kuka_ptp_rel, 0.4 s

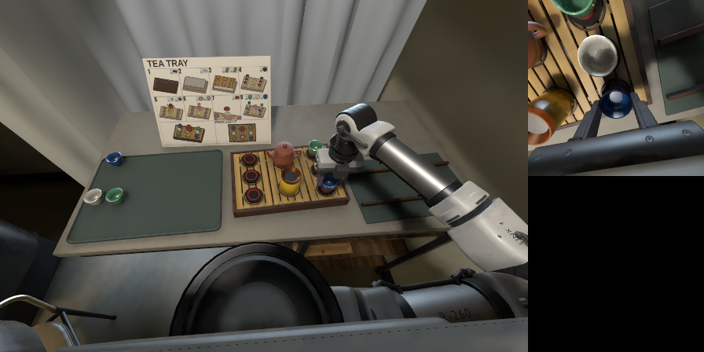R joints 94 89 -90 123 -91 91 -150, 581 -222 82, 0 -1 -100, -3 -100 1, 48. Torso joints 625. Base. Camera 242 -5 606, 58 -4 -82, -6 -100 0

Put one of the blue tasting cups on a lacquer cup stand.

PTP_REL {A1 0.14, A2 -0.02, A3 0.03, A4 0.15, A5 -0.06, A6 -0.09, A7 0.01}
GRIP(63.3)
